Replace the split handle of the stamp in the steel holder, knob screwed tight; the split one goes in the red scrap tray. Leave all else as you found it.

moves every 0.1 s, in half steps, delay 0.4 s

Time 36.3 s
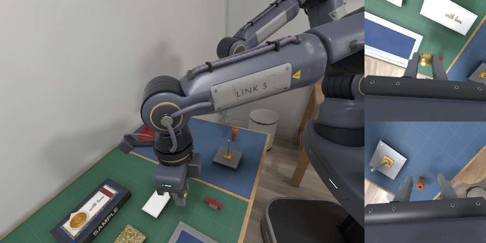C534 R536587381494600500480499598049e604496408 L495586305500600500522500598024e572514315

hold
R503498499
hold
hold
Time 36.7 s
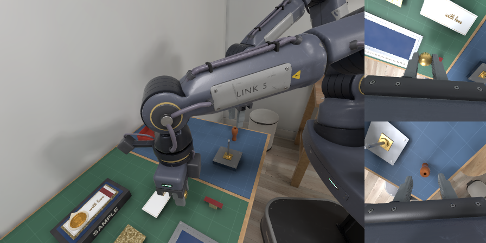C534 R543592380500600500478500598049e606495408 L495586305500600500522500598024e572514315

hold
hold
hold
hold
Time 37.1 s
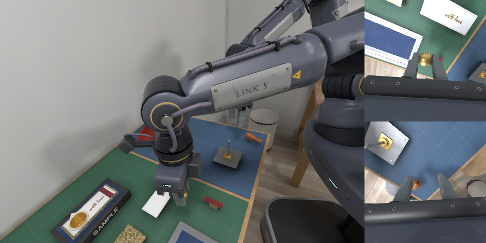C534 R544592380500600500478500598049e606495408 L495586305500600500522500598024e572514315

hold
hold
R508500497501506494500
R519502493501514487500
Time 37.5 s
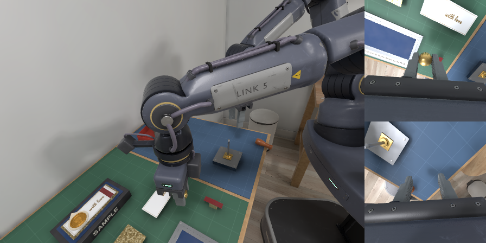C534 R544592380500600500478500598049e606495408 L495586305500600500522500598024e572514315

R529506489500524480500
R537508487499532473500
R541510484499536469500
R541512484500536467500
R541512484497534468500
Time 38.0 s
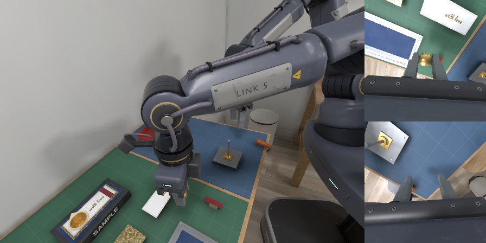C534 R545593379505600500483500599049e605496408 L495586305500600500522500598024e572514315

R541514484496536467500
R537516482492536470500
R536518479488536468497
R533518480488536470500
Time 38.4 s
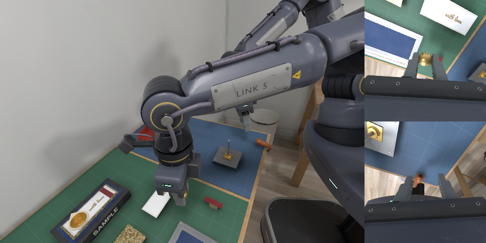C534 R553595376525597497508501600049e600498405 L495586305500600500522500598024e572514315

R533518482489534473496
R526514486490526478500
R518510491492520483500
R509504495
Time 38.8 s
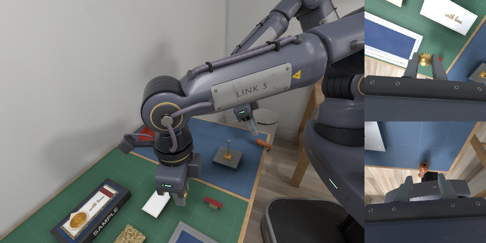C534 R561598372545588483534501594049e594501406 L495586305500600500522500598024e572514315

hold
R503498499500500500500
hold
hold
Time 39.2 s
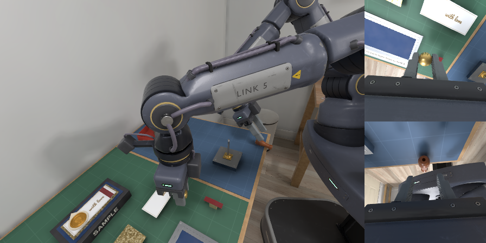C534 R566602369554577467553500585045e591505408 L495586305500600500522500598024e572514315

R501512498500502500497
R498524499500504500495
R500530500500504500500
R500530500
R502528501499502502497
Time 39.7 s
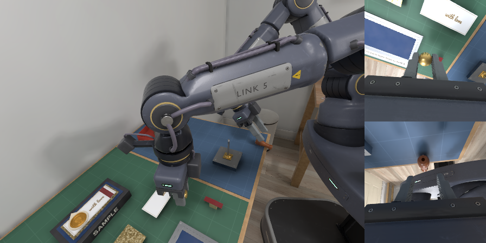C534 R566602369554577465554500584045e591505409 L495586305500600500522500598024e572514315

R502520501
R503510499
hold
hold
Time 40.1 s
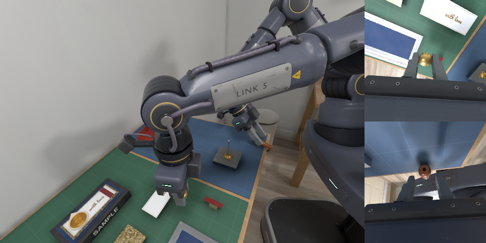C534 R566608369554576464556500583040e587508409 L495586305500600500522500598024e572514315

R500498500502500501475
hold
R502500501500500500500
R503500499
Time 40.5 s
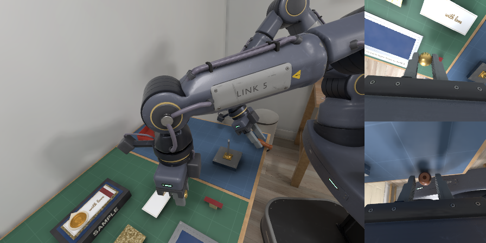C534 R566611369553577464556501583038e586509409 L495586305500600500522500598024e572514315

hold
hold
R503480499
R503462499502500501500
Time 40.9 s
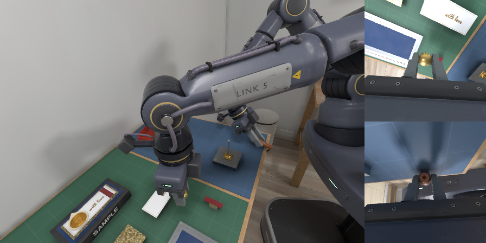C534 R566611369553577464556500583023e586509409 L495586305500600500522500598024e572514315

R496454498507496510500
R490458498510492520500
R482460496516490532500
R476466495522488539500
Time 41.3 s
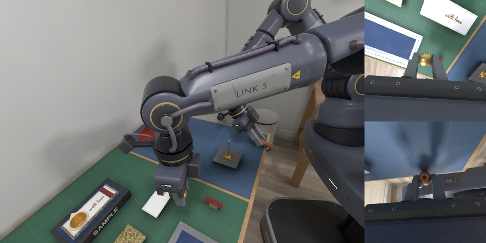C534 R566608369553577464556500583023e587508409 L495586305500600500522500598024e572514315

R474468494522486543500
R472466494522484543500
R472466494524486544500
R471468491524486542500
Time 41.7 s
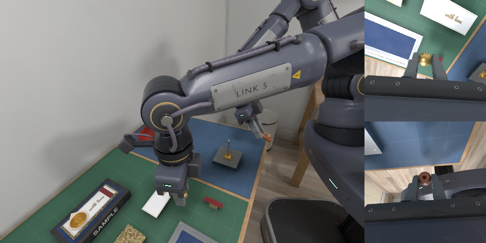C534 R563600368540588474551502586023e596501407 L495586305500600500522500598024e572514315

R466466488521486545500
R458464485519484544500
R450460479516484545500
R446460475514484546500
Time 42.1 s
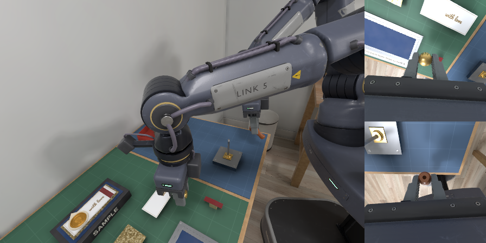C534 R557593367512599493541502591023e607494403 L495586305500600500522500598024e572514315

R443460471511484547500
R440460468513482548500
R444464469512482545500
R449472472512484541500
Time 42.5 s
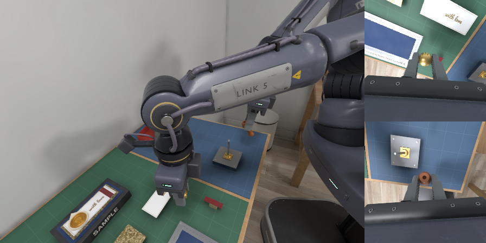C534 R547585363480598505530501595023e615490399 L495586305500600500522500598024e572514315

R467492480507490528500
R484510488504494515500
R495512497
R500504500
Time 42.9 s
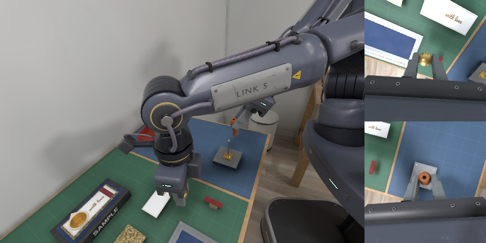C534 R535578357448585508517501599023e619488394 L495586305500600500522500598024e572514315

hold
hold
hold
R502500501497500501500
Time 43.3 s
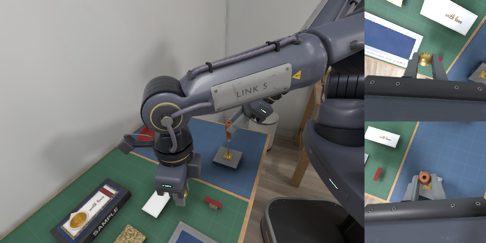C534 R531579354440579508513500599023e619489389 L495586305500600500522500598024e572514315

R504506502
R505508503496500503500
R506510501
R504510500
R504510502
R504510502
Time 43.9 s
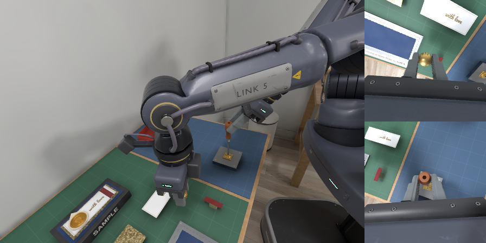C534 R531579354439579507513501599023e619489389 L495586305500600500522500598024e572514315

R502512501
R502512501
R502510501
R502498501
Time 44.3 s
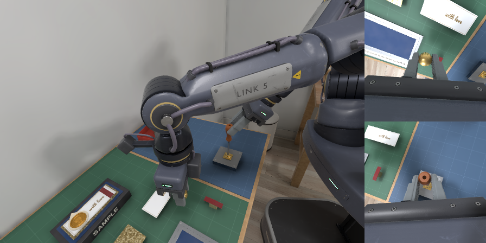C534 R531582355439579506513502599023e618489388 L495586305500600500522500598024e572514315

hold
hold
hold
hold
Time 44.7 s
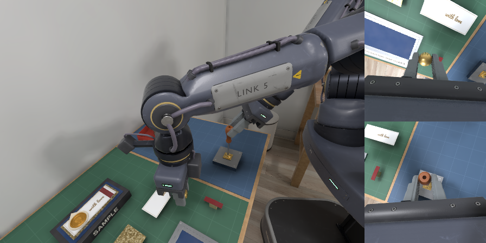C534 R531583355438578506513502599023e618489387 L495586305500600500522500598024e572514315

hold
R502500501500498500500
R502500501500492500500
R502500501500484500500
R500502500500482500500
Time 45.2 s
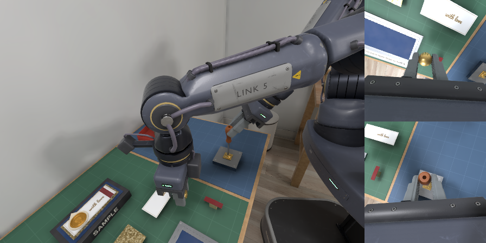C534 R531583355439579506513502599023e618489387 L495586305500600500522500598024e572514315

R501502498500482500500
R503500499500480500500
R503500499498480499500
R504500500498480499500
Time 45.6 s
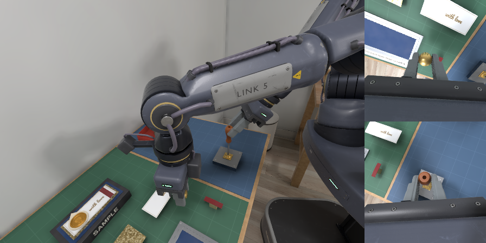C534 R531583355438579503507502600023e618489389 L495586305500600500522500598024e572514315

R504500502500482500500
R504500502500482500500
R502500501500482500500
R502498501500480500500
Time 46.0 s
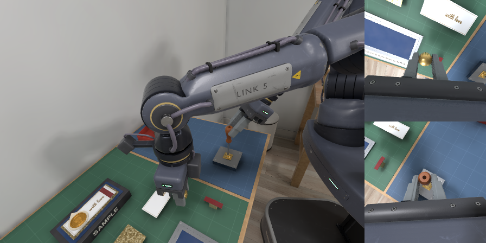C534 R531583355439579493491503600023e618489394 L495586305500600500522500598024e572514315

R502500501500480500500
R500500500500480500500
R501500498500484500500
hold
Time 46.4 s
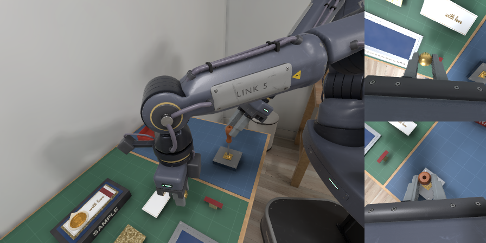C534 R532583355441579485478502597023e618489399 L495586305500600500522500598024e572514315

R503500499499498502500
hold
hold
R502512501
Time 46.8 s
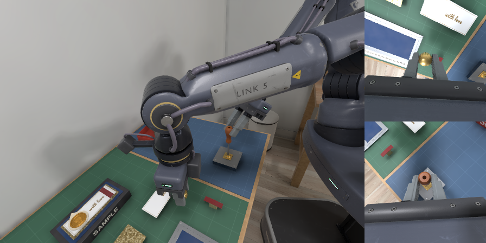C534 R531584355443579477466502594023e616490405 L495586305500600500522500598024e572514315

R502526501
R503536499
R503538499
R503538499
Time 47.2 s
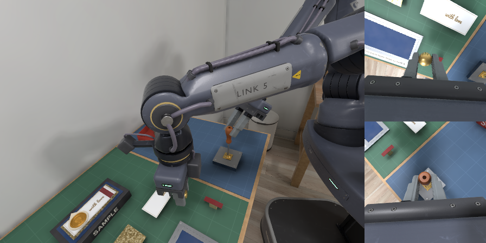C534 R531584355443578477465503594023e616490405 L495586305500600500522500598024e572514315

R502536501
R502528501
R503520499
hold
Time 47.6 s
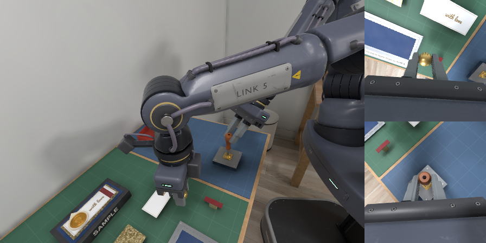C534 R532592355443579477465503594023e613491399 L495586305500600500522500598024e572514315

R502502501503500499517
hold
R502500501500500500500
hold
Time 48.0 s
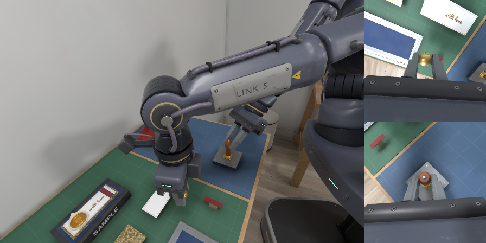C534 R532597355443579477465503594023e611491390 L495586305500600500522500598024e572514315

hold
hold
hold
hold
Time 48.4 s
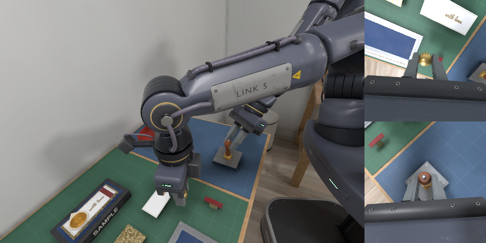C534 R531598355443579477465502594031e611491390 L495586305500600500522500598024e572514315

R503478499500500500503
R502454501500500500507
R501424503
R502408505500500500510 L505498504
R502408525 L513498515500502500500
R501420554 L526498530500506500500
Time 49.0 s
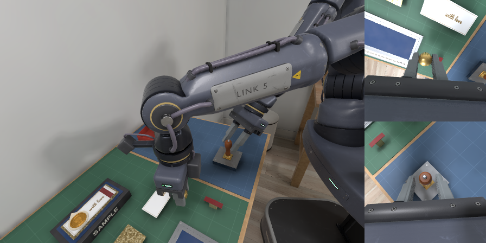C534 R532596354443579477465502594040e611491393 L495586305500600500522500598024e572514315

R500452580 L542498553500510500500
R499474597 L557498571500512500500
R499486606 L564496581500512500500
R498488607 L564498581500514500500
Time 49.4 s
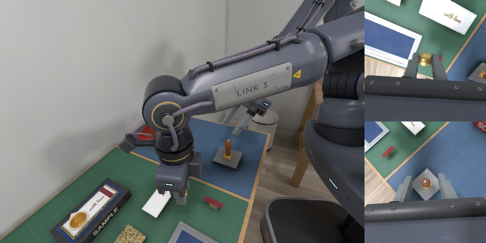C534 R531579357443579477466502594050e619490409 L496586306500600500522500598024e573514315

R499490606 L563498578500514500500
R497490605 L563498578500514500500
R499488606 L564498581500514500500
R499488606 L562500580500512500500
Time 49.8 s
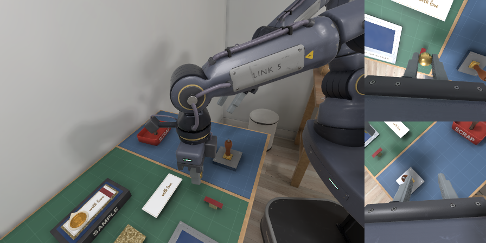C534 R531572373443579477466502594050e628491419 L504586318500600500529500596024e582508322

R500488604 L563500578500512500500
R498490598 L559500572500512500500
R498490579 L545506554501510498500
R501494555 L529512533503506499500
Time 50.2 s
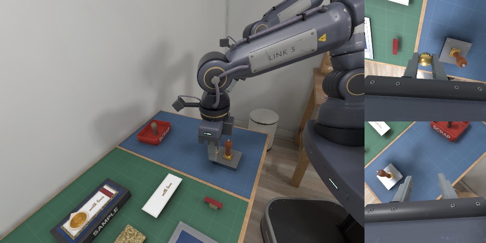C534 R530570396443579477466502594050e634491423 L517586335500600500538500592024e593504328

R500496529 L516510514
R501498507
hold
hold
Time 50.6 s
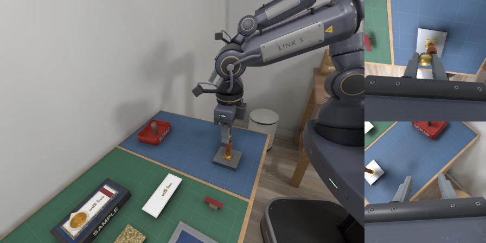C534 R529568419443579477466502594050e635492425 L530587353500600499547501588024e602502334

hold
L501500498
L501506498
L501510498500502500500
L501510498
L504510497
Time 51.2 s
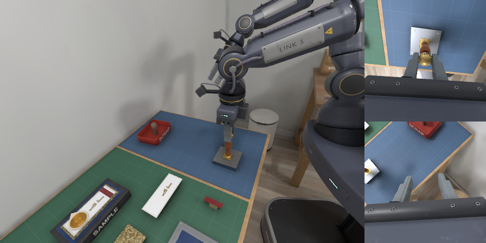C534 R529567423443579477466502594050e635492425 L532588355500600500548500588024e603502334

L504510497
L503508499
L501498498
hold
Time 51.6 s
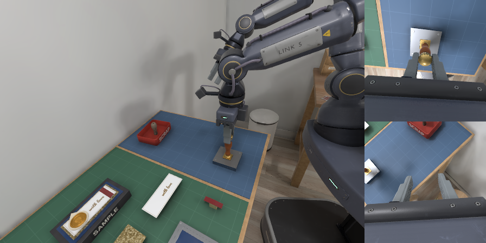C534 R529567423443579477466502594050e635492425 L532590355500600500549500587024e602503335

hold
hold
hold
hold
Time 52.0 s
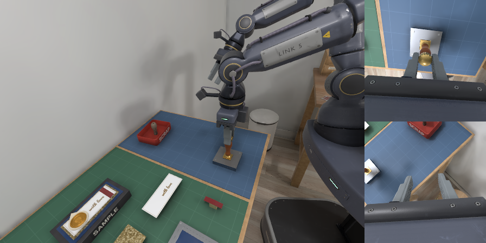C534 R529567423443579477466502594050e635492425 L532591355500600500549500587024e602503335

L503498499499548502500
L504500497499596502500
L502500496500614500500
L501500498501616498500
L501500498500620500500
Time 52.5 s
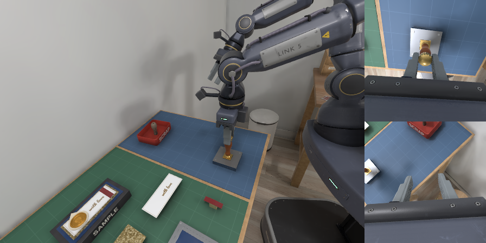C534 R529567423443579477466502594050e635492425 L532591355500600500552500586024e602503335

L501500498500620500500
L501500498500620500500
L501500498503618499500
L503500499503618499500
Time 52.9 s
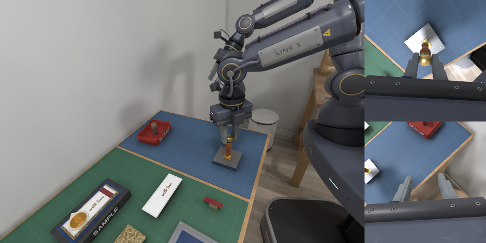C534 R529567423443579477466502594050e635492425 L532591354500600500598500519024e598500327

L503498499502620501500
L503498499502618501500
L503500499500622500500
L503500499500618500500
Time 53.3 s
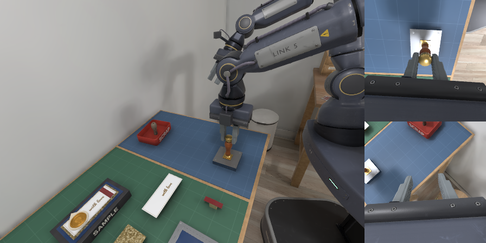C534 R529567423443579477466502594050e635492425 L532591354500600500577500437024e594499319

L503500499501620498500
L503500499501620498500
L503500499503620499500
L503498499503618499500
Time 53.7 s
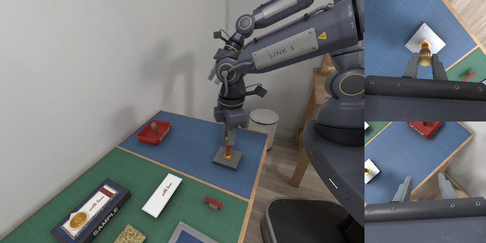C534 R529567423443579477466502594050e635492425 L532591354500600500501500400024e589499312

L503498499501618498500
L503500499501620498500
L503500499503620499500
L503498499503618499500
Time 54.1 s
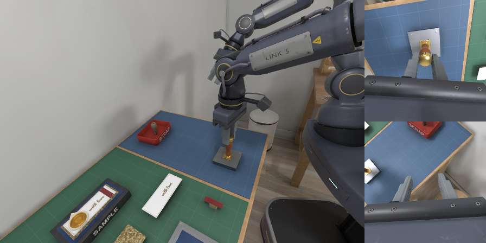C534 R529567423443579477466502594050e635492425 L532591354500600500425500434024e584501306

L503498499500618500500
L503498499500618500500
L503500499500622500500
L504500497500620500500
